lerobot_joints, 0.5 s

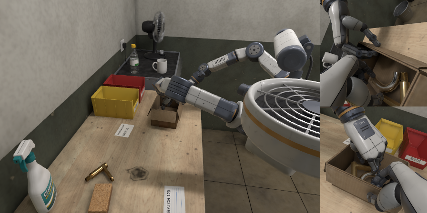R joints 119 3 -146 73 -164 -28 -40, 511 84 994, -24 30 -92, 72 69 4, 7, tips 15 37 123, 20 59 125, 5 59 125, -13 58 122, -27 58 109. L joints -60 138 40 84 151 -33 -77, 541 169 981, 28 5 -96, -27 96 -2, 23, tips 15 -20 124, 15 -73 125, 6 -43 74, -10 -40 66, -21 -40 58. Torso joints 574. Camera -211 789 1587, 67 -52 -53, -60 -80 2
{"right_j1.pos": 118.8, "right_j2.pos": 2.9, "right_j3.pos": -145.9, "right_j4.pos": 72.6, "right_j5.pos": -164.5, "right_j6.pos": -27.8, "right_j7.pos": -39.9, "right_grip.pos": 7, "right_thumb_x.pos": 15.4, "right_thumb_y.pos": 36.9, "right_thumb_z.pos": 122.9, "right_index_x.pos": 20.4, "right_index_y.pos": 58.9, "right_index_z.pos": 124.9, "right_middle_x.pos": 4.5, "right_middle_y.pos": 59.0, "right_middle_z.pos": 125.0, "right_ring_x.pos": -12.9, "right_ring_y.pos": 58.0, "right_ring_z.pos": 122.2, "right_little_x.pos": -26.7, "right_little_y.pos": 57.9, "right_little_z.pos": 108.8, "left_j1.pos": -59.9, "left_j2.pos": 138.1, "left_j3.pos": 40.2, "left_j4.pos": 84.2, "left_j5.pos": 151.3, "left_j6.pos": -33.1, "left_j7.pos": -76.6, "left_grip.pos": 24, "left_thumb_x.pos": 15.3, "left_thumb_y.pos": -20.3, "left_thumb_z.pos": 124.3, "left_index_x.pos": 15.5, "left_index_y.pos": -73.3, "left_index_z.pos": 125.1, "left_middle_x.pos": 6.0, "left_middle_y.pos": -43.3, "left_middle_z.pos": 73.6, "left_ring_x.pos": -10.2, "left_ring_y.pos": -40.4, "left_ring_z.pos": 66.3, "left_little_x.pos": -21.4, "left_little_y.pos": -39.6, "left_little_z.pos": 58.3, "t1.pos": 574.1}

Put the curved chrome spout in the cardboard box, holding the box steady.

{"right_j1.pos": 118.8, "right_j2.pos": 2.9, "right_j3.pos": -145.9, "right_j4.pos": 72.7, "right_j5.pos": -164.5, "right_j6.pos": -27.8, "right_j7.pos": -40.0, "right_grip.pos": 25, "right_thumb_x.pos": 14.5, "right_thumb_y.pos": 26.7, "right_thumb_z.pos": 123.2, "right_index_x.pos": 20.4, "right_index_y.pos": 67.1, "right_index_z.pos": 125.0, "right_middle_x.pos": 4.5, "right_middle_y.pos": 67.6, "right_middle_z.pos": 125.2, "right_ring_x.pos": -12.4, "right_ring_y.pos": 68.5, "right_ring_z.pos": 122.3, "right_little_x.pos": -26.7, "right_little_y.pos": 68.7, "right_little_z.pos": 108.8, "left_j1.pos": -53.1, "left_j2.pos": 133.6, "left_j3.pos": 45.5, "left_j4.pos": 84.5, "left_j5.pos": 144.2, "left_j6.pos": -43.2, "left_j7.pos": -69.0, "left_grip.pos": 50, "left_thumb_x.pos": 15.3, "left_thumb_y.pos": 1.7, "left_thumb_z.pos": 124.3, "left_index_x.pos": 15.5, "left_index_y.pos": -95.3, "left_index_z.pos": 125.1, "left_middle_x.pos": 5.8, "left_middle_y.pos": -43.7, "left_middle_z.pos": 73.5, "left_ring_x.pos": -10.3, "left_ring_y.pos": -40.2, "left_ring_z.pos": 66.2, "left_little_x.pos": -20.7, "left_little_y.pos": -38.6, "left_little_z.pos": 59.8, "t1.pos": 573.8}
